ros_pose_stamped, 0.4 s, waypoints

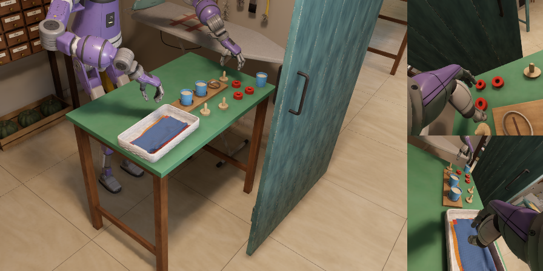R 523 -200 952, 0 0 -100, 56 83 0, 21, tips 15 29 124, 21 64 125, 4 65 125, -13 65 122. L 573 309 932, 0 0 -100, -95 -31 0, 73, tips 15 -3 124, 24 -91 125, 6 -90 125, -10 -40 66. Base. Camera 1549 -1184 1853, -47 63 -61, 77 63 5
right_pose: {position: {x: 0.5228, y: -0.2005, z: 0.9521}, orientation: {x: 0.294, y: 0.956, z: -0.002, w: 0.002}}
right_gripper: {position: 0.0206}
right_thumb: {thumb_x: 0.0152, thumb_y: 0.0291, thumb_z: 0.1244}
right_index: {index_x: 0.0211, index_y: 0.0642, index_z: 0.1254}
right_middle: {middle_x: 0.0044, middle_y: 0.0652, middle_z: 0.1249}
right_ring: {ring_x: -0.0126, ring_y: 0.0650, ring_z: 0.1219}
left_pose: {position: {x: 0.5732, y: 0.3089, z: 0.9320}, orientation: {x: 0.809, y: -0.588, z: -0.001, w: 0.001}}
left_gripper: {position: 0.0725}
left_thumb: {thumb_x: 0.0152, thumb_y: -0.0029, thumb_z: 0.1244}
left_index: {index_x: 0.0236, index_y: -0.0906, index_z: 0.1253}
left_middle: {middle_x: 0.0062, middle_y: -0.0903, middle_z: 0.1249}
left_ring: {ring_x: -0.0100, ring_y: -0.0404, ring_z: 0.0657}
base: {forward: 0.0000, left: 0.0000, turn_left: 0.000}

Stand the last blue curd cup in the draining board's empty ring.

right_pose: {position: {x: 0.5227, y: -0.2004, z: 0.9545}, orientation: {x: 0.294, y: 0.956, z: -0.002, w: 0.002}}
right_gripper: {position: 0.0209}
right_thumb: {thumb_x: 0.0152, thumb_y: 0.0283, thumb_z: 0.1243}
right_index: {index_x: 0.0209, index_y: 0.0646, index_z: 0.1253}
right_ring: {ring_x: -0.0126, ring_y: 0.0648, ring_z: 0.1218}
left_pose: {position: {x: 0.6124, y: 0.3901, z: 0.9352}, orientation: {x: 0.833, y: -0.553, z: 0.001, w: 0.001}}
left_gripper: {position: 0.0732}
left_thumb: {thumb_x: 0.0153, thumb_y: -0.0030, thumb_z: 0.1244}
left_index: {index_x: 0.0236, index_y: -0.0908, index_z: 0.1252}
left_middle: {middle_x: 0.0061, middle_y: -0.0905, middle_z: 0.1249}
left_ring: {ring_x: -0.0099, ring_y: -0.0404, ring_z: 0.0658}
base: {forward: -0.0001, left: 0.0000, turn_left: 0.000}
